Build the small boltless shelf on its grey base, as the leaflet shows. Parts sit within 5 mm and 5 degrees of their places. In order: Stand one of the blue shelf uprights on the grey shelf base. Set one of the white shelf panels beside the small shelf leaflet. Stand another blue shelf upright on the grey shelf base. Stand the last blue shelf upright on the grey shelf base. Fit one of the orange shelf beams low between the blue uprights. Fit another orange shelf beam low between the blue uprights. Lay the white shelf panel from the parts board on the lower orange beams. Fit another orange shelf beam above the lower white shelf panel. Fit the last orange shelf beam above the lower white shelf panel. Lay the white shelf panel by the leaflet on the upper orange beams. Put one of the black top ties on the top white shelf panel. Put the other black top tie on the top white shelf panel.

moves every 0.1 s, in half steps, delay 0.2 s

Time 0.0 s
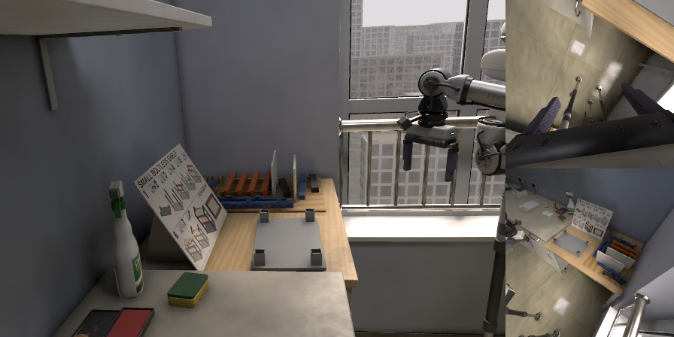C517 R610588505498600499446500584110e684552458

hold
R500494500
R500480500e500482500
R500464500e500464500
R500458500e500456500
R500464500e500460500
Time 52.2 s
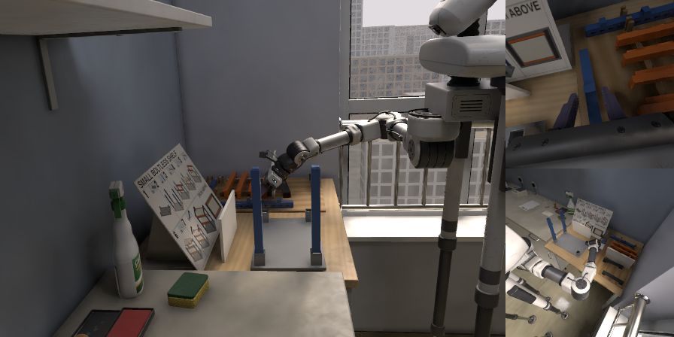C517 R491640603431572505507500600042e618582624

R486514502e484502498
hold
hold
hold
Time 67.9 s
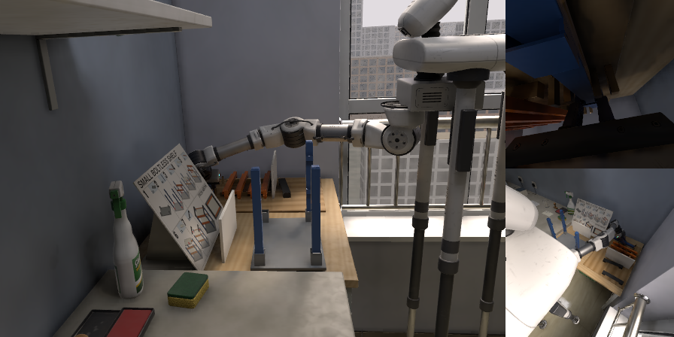C517 R451642653507569572401500510022e534579615

R500462500
R500454500
R500456500
R500468500
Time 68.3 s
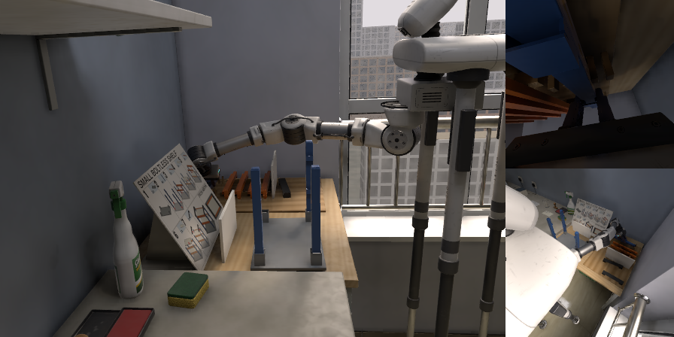C517 R451633653507569572401500510022e535575616

R500486498
R500496500
hold
hold
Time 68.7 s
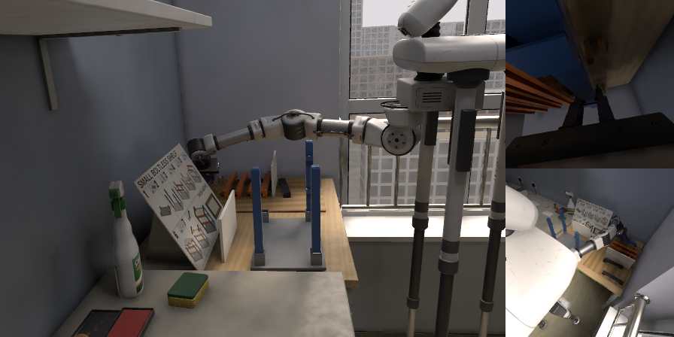C517 R451631654507569572401500510022e535573616

R501476496498502498500
R503452493496504499500
R505436493496508501500
R507436495497512507500
R508450497500516516500
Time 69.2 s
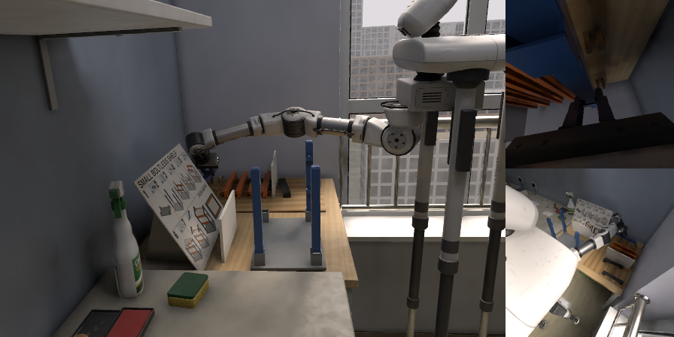C517 R451622653510571570401501514022e535568615

R510468499504522526500
R508478501503522532500
R508480501503522532500
R510484501503522532500
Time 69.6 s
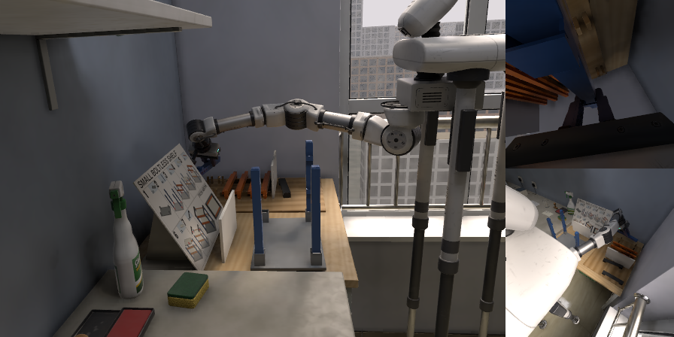C517 R453613652506572570406480529022e539562620

R510484497503522532500
R510484497502522530500
R510484497502522530500e517490522
R511482494502522530500e517492522
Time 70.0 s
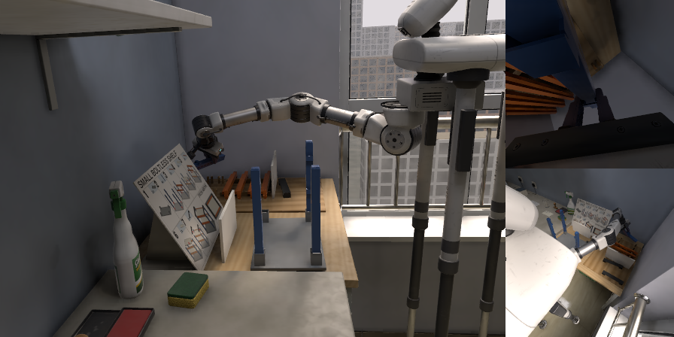C517 R455611652502571570418461541022e543558625

R511482492502524530500
R511484492500524530500
R513484490500524530500
R513482490502524530500
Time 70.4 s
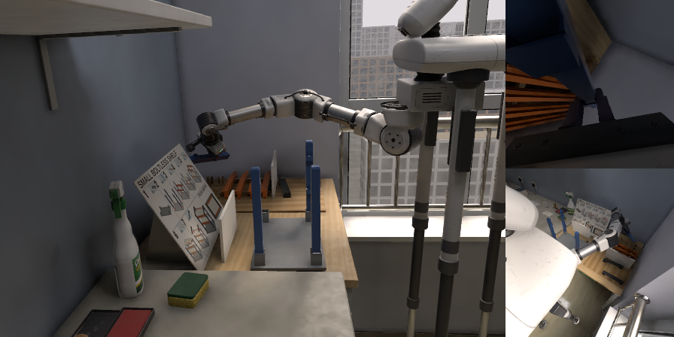C517 R457607650497570572437443553022e547556629

R512482488502524528500
R514484486500524528500
R514484486500524530500
R516484484500524530500
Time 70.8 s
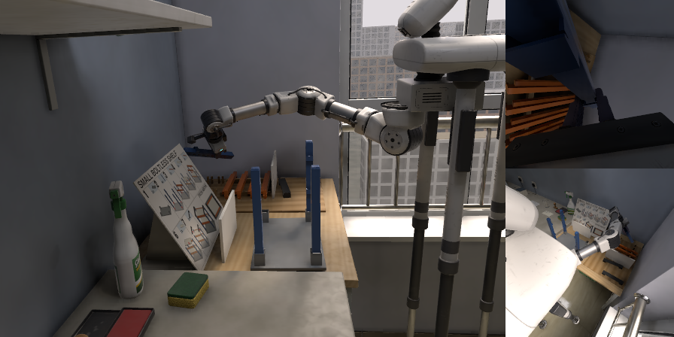C517 R460604648495568573462431562022e550553632

R518486481500526528500
R517488477500526528500
R517488475500526528500
R520488473500524528500
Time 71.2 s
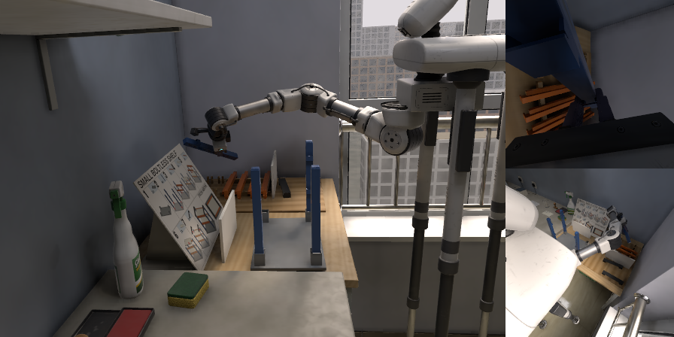C517 R464601644493566574490425566022e552551633

R522490469498526529500
R523492466498526529500
R525494464500526528500
R527496460500526526500
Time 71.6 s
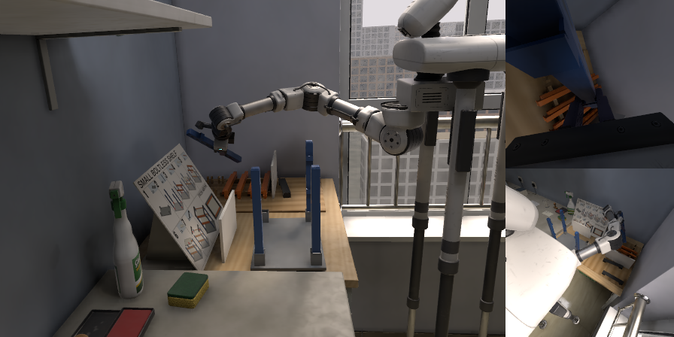C517 R469599636493565576523427565022e553550634

R528500454500528526500
R529504449498528527500e495492491
R530506445498526527500e494486487
R534510441498528527500e492488485
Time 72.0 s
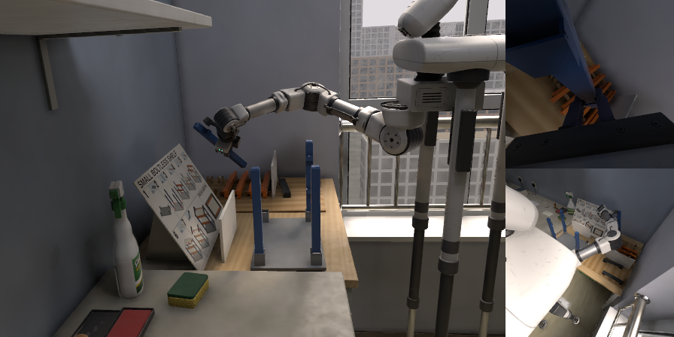C517 R475599627494564576547434559022e553550633

R537516436498528527500e487486478
R537516432498528527500e486482474
R538514430498528527500e485478468
R538512430497530525500e484488470
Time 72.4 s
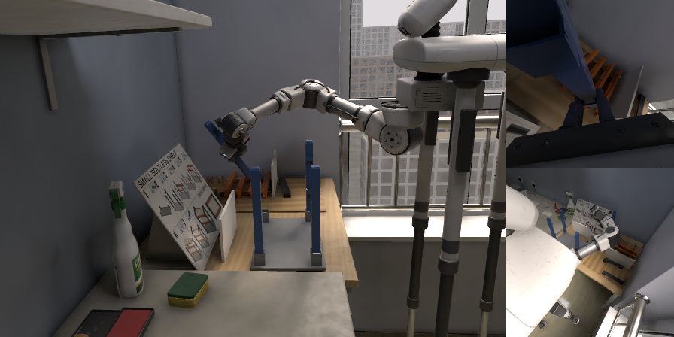C517 R482602614496564577570447548022e550546629

R536506430497530525500e482494470
R536502430496530525500e483488468
R536498430496528525500e487478464
R535494432497528525500e488474461
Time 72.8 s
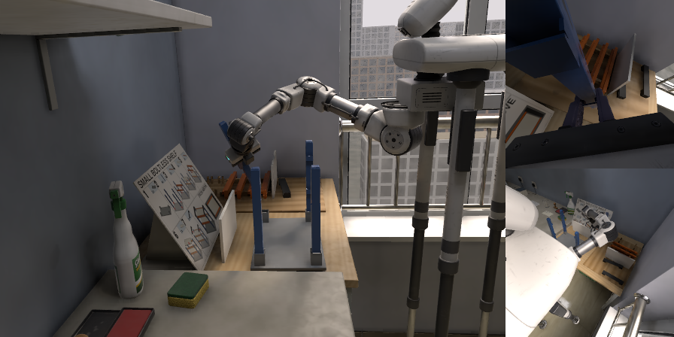C517 R490603598500565576588464531022e547544622

R533490433498530527500e490474459
R533488433496530527500e492474461
R535488432496528525500e492478461
R535490434497528523500e490482459
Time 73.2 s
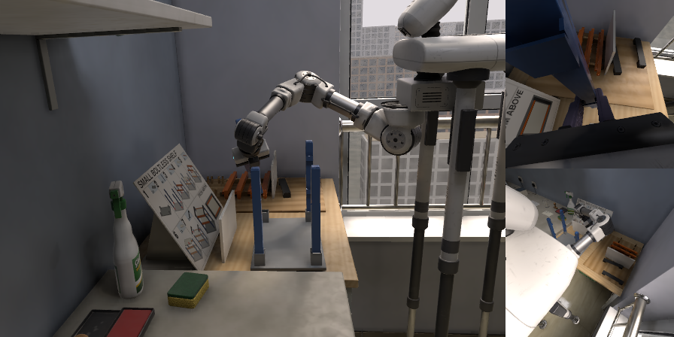C517 R498602583502567574598483512022e545538614

R532496439497528523500e490488461
R520510459498520514500e490498473
R509524480499510506500e488510488
R503532493
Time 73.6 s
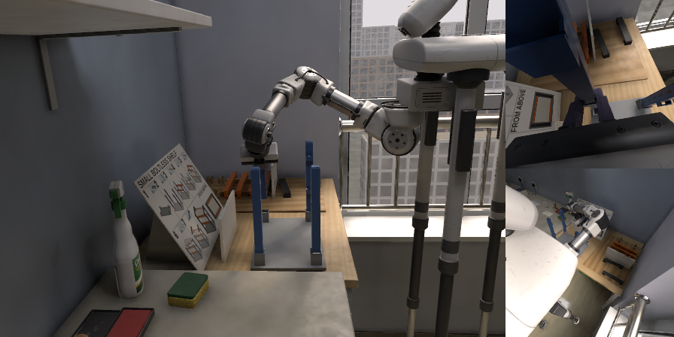C517 R504602571505569572600499493022e542535606

R500534498
R500522500
R500506500
hold
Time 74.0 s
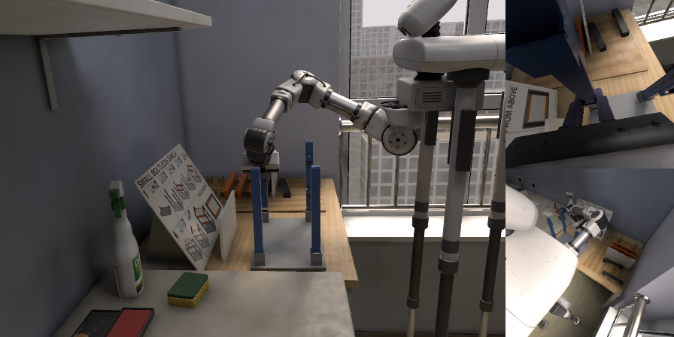C517 R505608570506569572600500493022e540539606

hold
R498504500500500502500
R498510500
R500512500
R500514500
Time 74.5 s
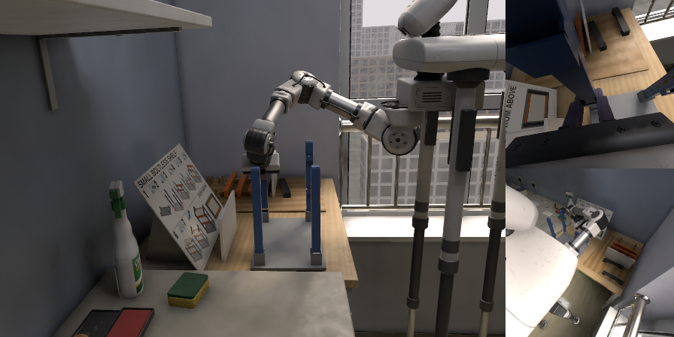C517 R504608570505570572600501493022e540539606

R500516500
R500518500
R500524500
R500532500
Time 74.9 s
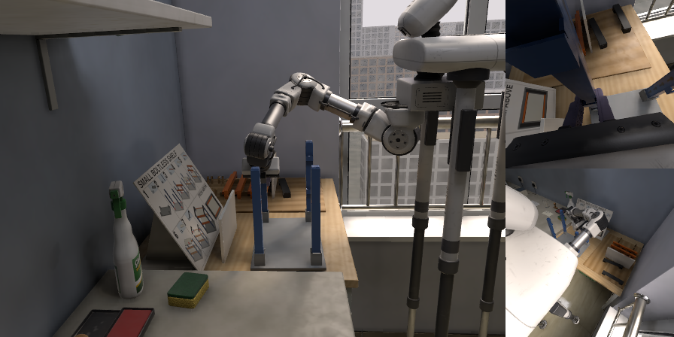C517 R504612570505570572600501493022e539541606

R500532500
R500526500
R500516500
R500508500
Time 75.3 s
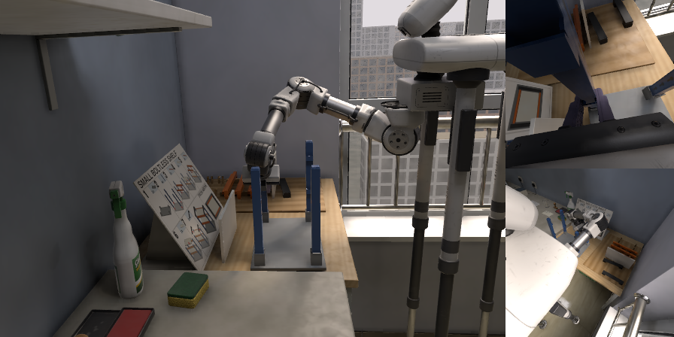C517 R504619570505570572600501493022e537544605

hold
hold
R500502500500500500514
hold
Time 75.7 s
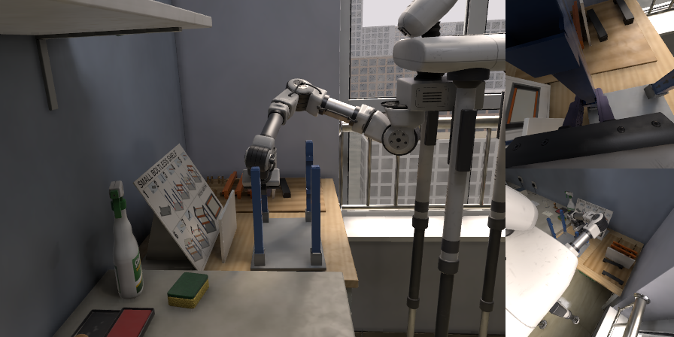C517 R504620570505569572600501493022e537545605

hold
hold
hold
hold
R501490492
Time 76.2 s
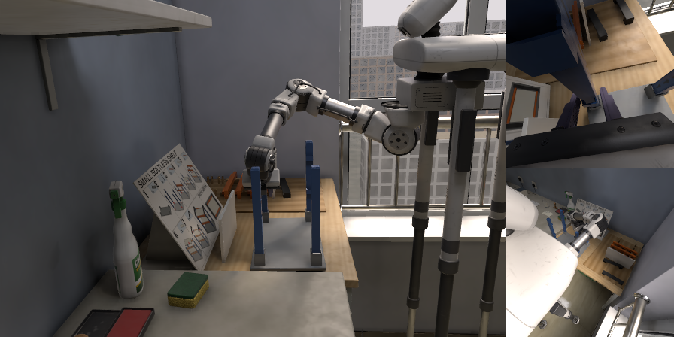C517 R504620570505570572600501493036e537545605

R499474476
R491468467498500502500
R482472472497500505500
R461474481493500509500
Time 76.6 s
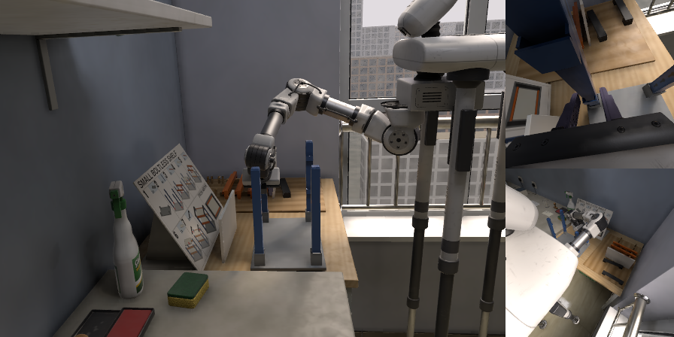C517 R504617567504570572600501493036e537543602

R432472488486502516500
R417474502483500523503
R415478524488500526500
R420482550492500525500
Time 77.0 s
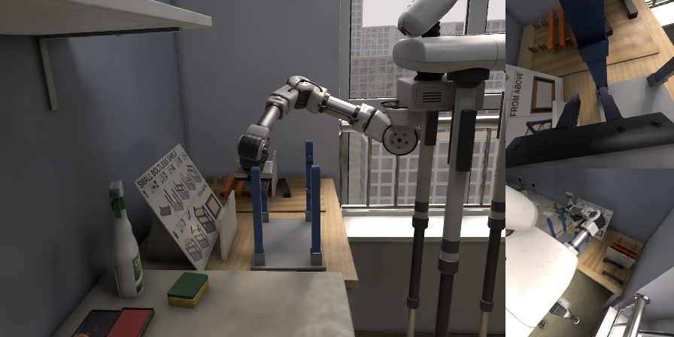C517 R491610564497576565599512492036e537542601

R427486571496498525500
R436492586499498522500e522500551
R447502597505498520500e517524562
R458510601506498515500e517528560
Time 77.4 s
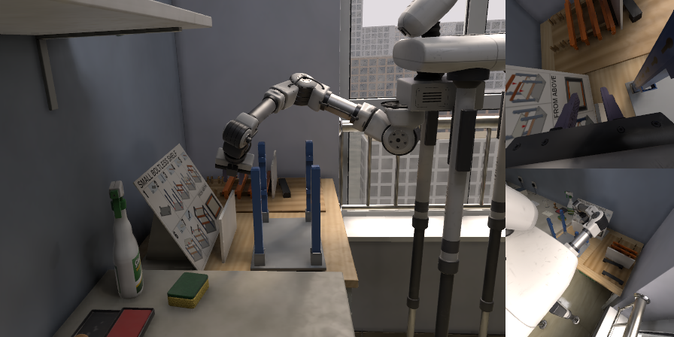C517 R476607575484577562596527491039e541540610

R466516602505498509500e522520555
R474522603505500505500e520534558
R480528602504502501500e520538556
R487530603502504498500
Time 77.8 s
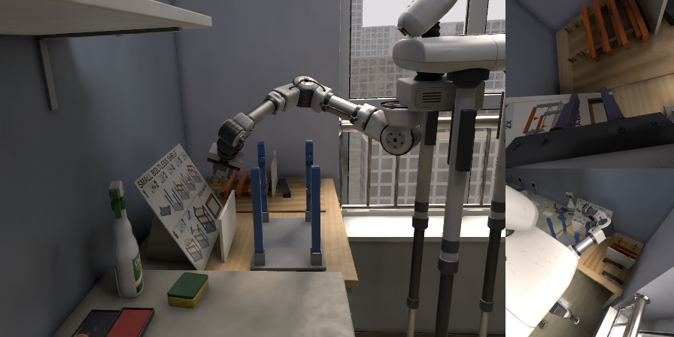C517 R468609597477573565593536494039e545547623

R493528602497502492500
R501524603492500487500
R505518604488500484500
R511512602483500478500
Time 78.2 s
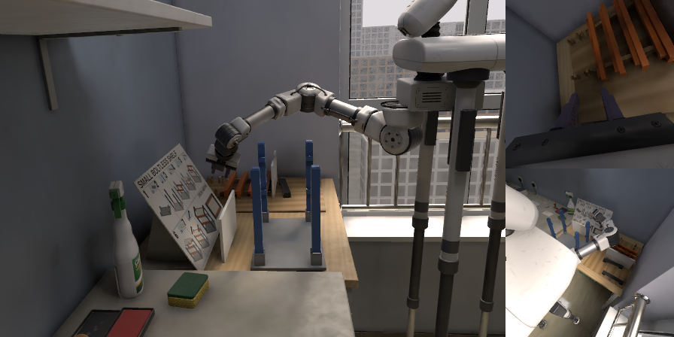C517 R465616619481574564594532492039e551552633

R514506597478498475500
R515506593478496473500
R517508590478496473500
R513516573483498480500
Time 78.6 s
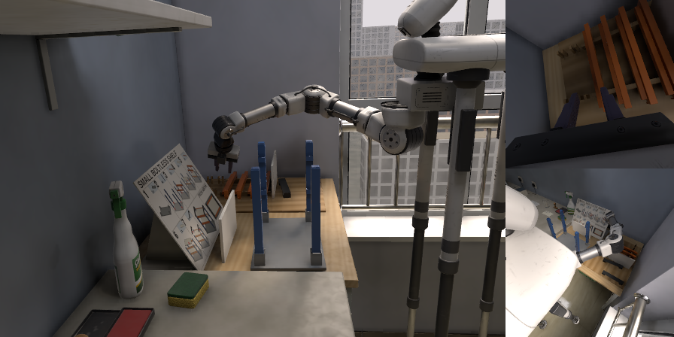C517 R468618641494585553598513489039e557555640

R507528546490498489500
R504534526
R503534518500500500500
R502526514
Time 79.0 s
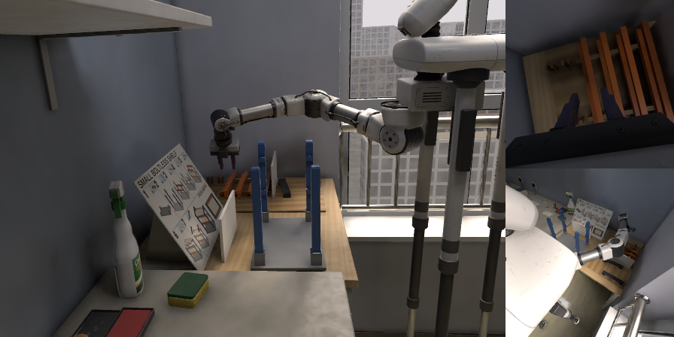C517 R470623655505590543599499490039e557560642

hold
hold
hold
hold
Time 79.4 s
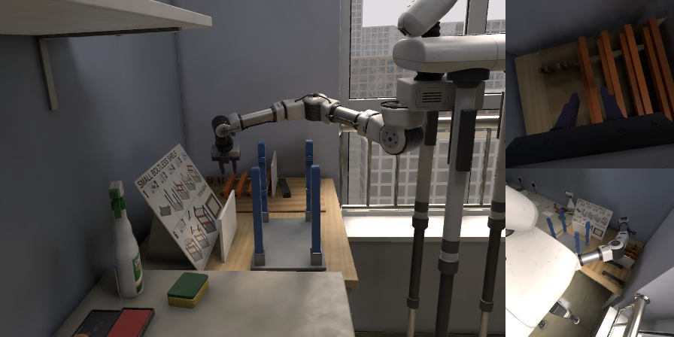C517 R471627657505590543599500490039e557562642

R499522510
R501544518
R501554522
R501548522
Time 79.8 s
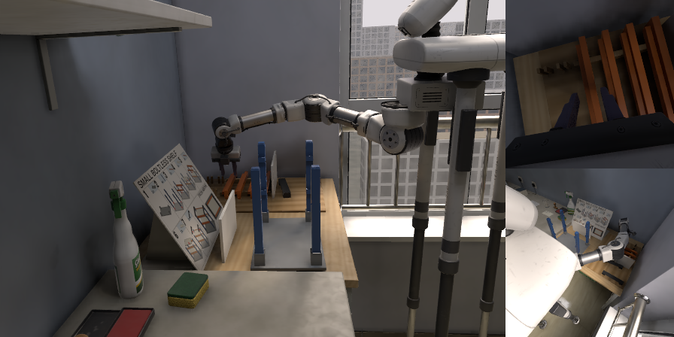C517 R471632659505590543599499490039e557564643

R503536518
R502524512
R501512506
hold
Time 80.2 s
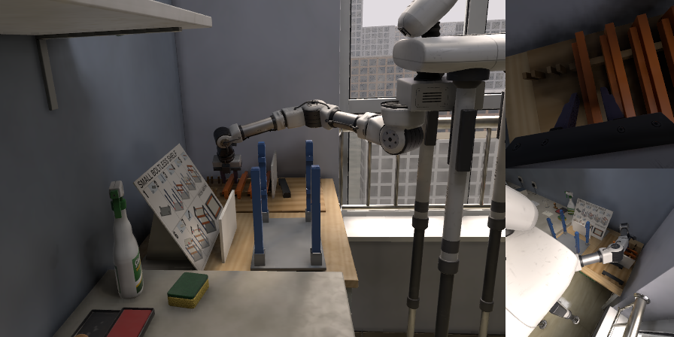C517 R471640663505590543599500490039e557569644

R500500500
R500500500500500500475
hold
hold
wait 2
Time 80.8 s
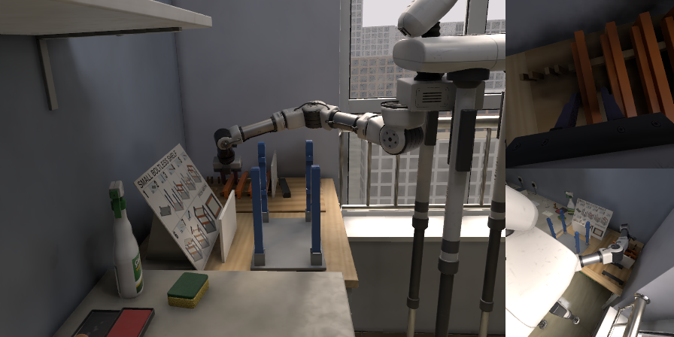C517 R471641663505590543599500490032e557569644

hold
R500498500
R500492500
R500484500
R500470500
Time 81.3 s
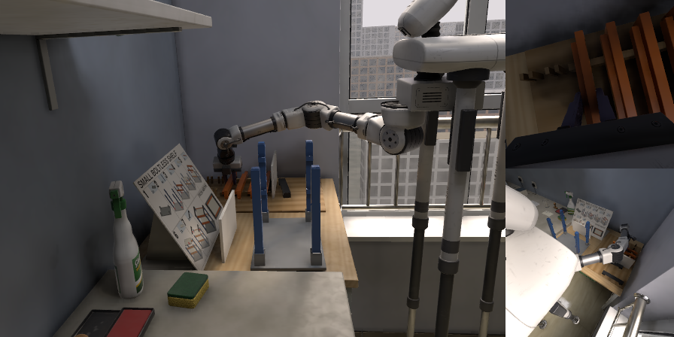C517 R471640663505590543599500490024e557569644

R500460500
R500456500
R500460500
R500474500
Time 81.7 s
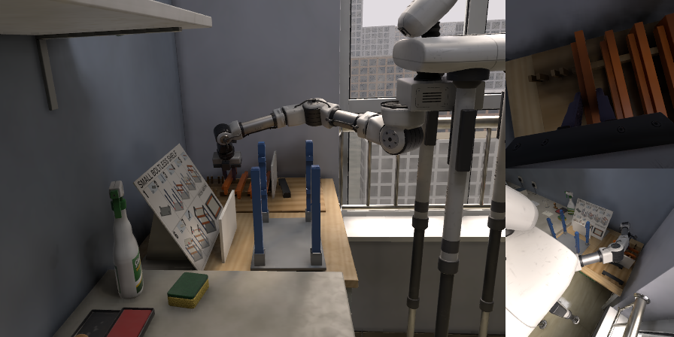C517 R471634663505590543599500490024e558565644

hold
hold
hold
R500478500
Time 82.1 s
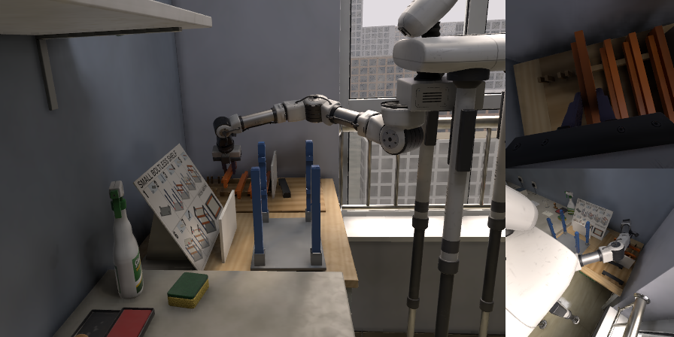C517 R471629663505590543599499490024e558563643

R500454500
R500430500
R502420500
R502414498
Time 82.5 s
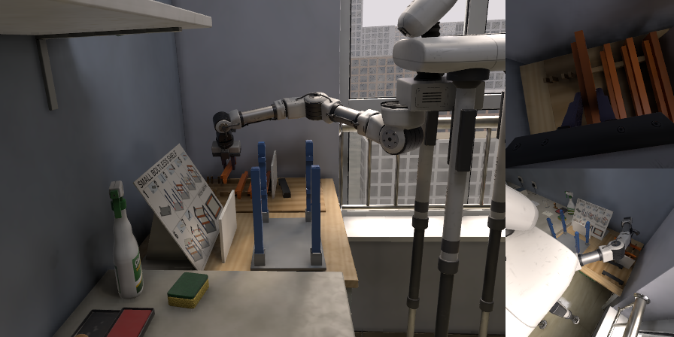C517 R471621663505590543599500490024e559559643

R503412493500500502500
R509414478503500508500
R519416463508498515500
R528420454511498519500e551456519
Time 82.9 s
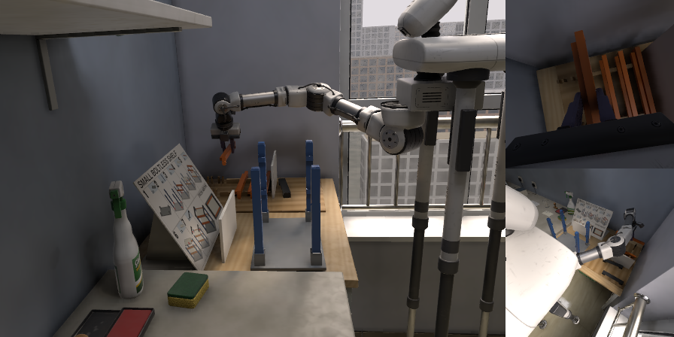C517 R472600660501589545599504490024e561549642

R530424445509500521500e550474523
R532428441507500521500e548490525
R536432440507498523500e545484520
R541436437507498521500e546472512
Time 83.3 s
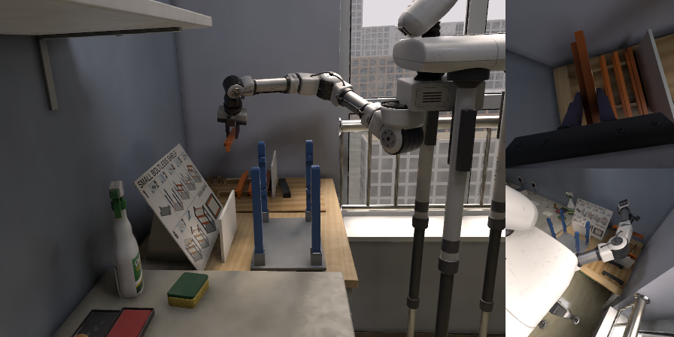C517 R478585649488585551598519492024e572542646

R545440435507498519500e538482511
R544452439504498516500e524502513
R537466446502500512500e518502510
R528478458501500508500
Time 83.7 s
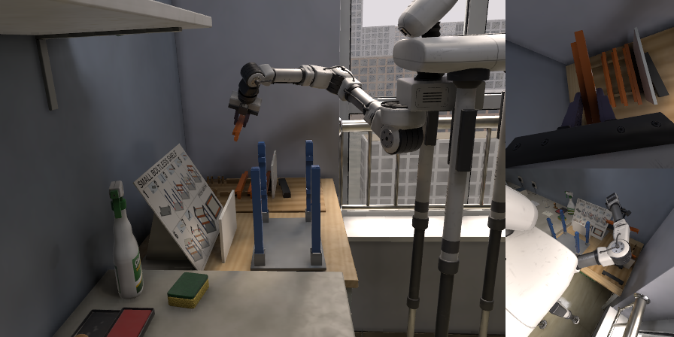C517 R488572634473579555594535496024e581539649

R522486469501500506500
R512494482
R503500495498500500500
hold
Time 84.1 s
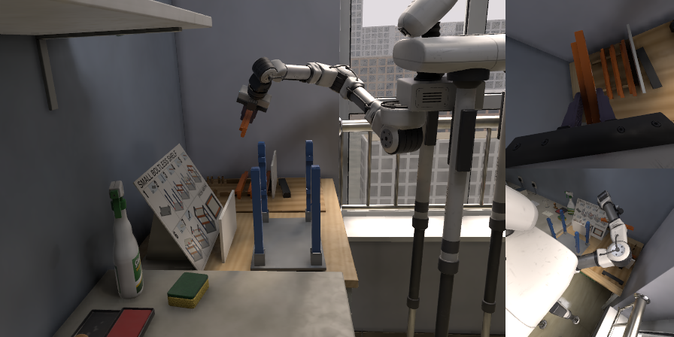C517 R492569629470578555592539496024e583538649

hold
hold
B499504500
B497511500
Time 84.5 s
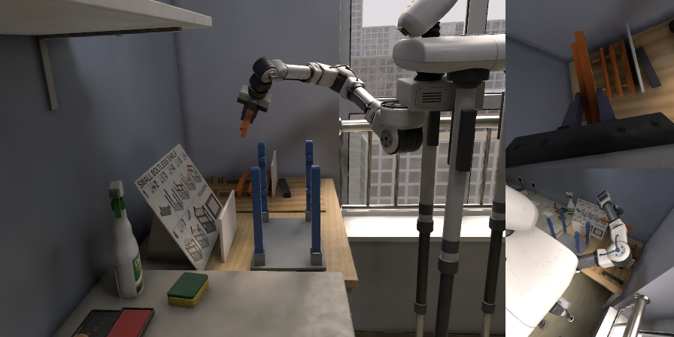C517 R492569629470578555592538496024e583538649

B494519500
B492526500
B491531500
B490535499
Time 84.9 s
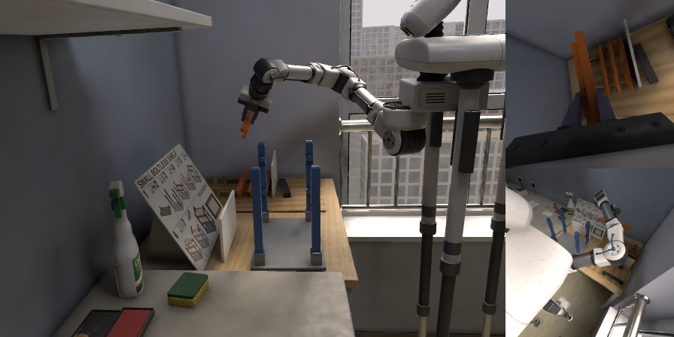C517 R494569621470578555592538496024e584538642

B489538499
B489538500
B489537500
B490535500
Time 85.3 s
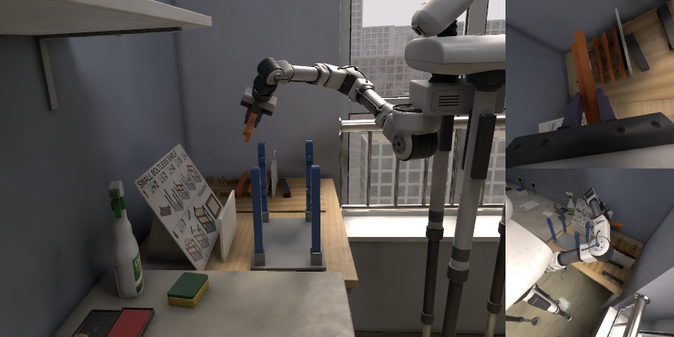C517 R496569605470578555592538495024e587538625

B491531500
B493525500
B495518500
B497511500
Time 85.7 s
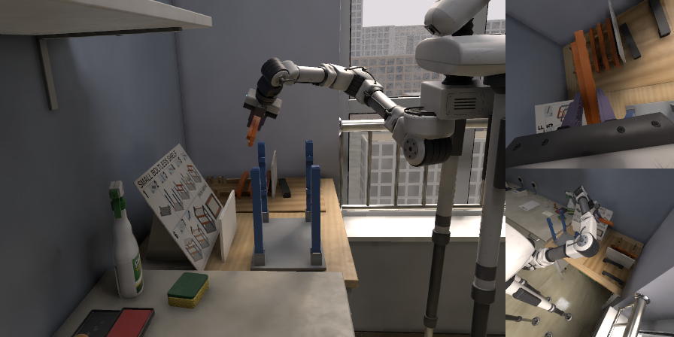C517 R499569590470578555592538495024e589538611

hold
hold
hold
hold
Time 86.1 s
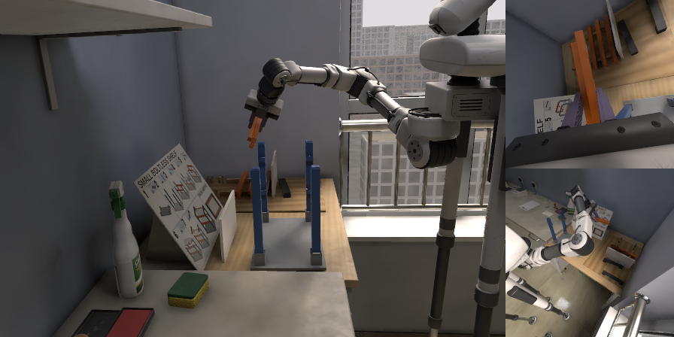C517 R499569588470578555592538495024e590538608

hold
hold
hold
R512498482500500502500
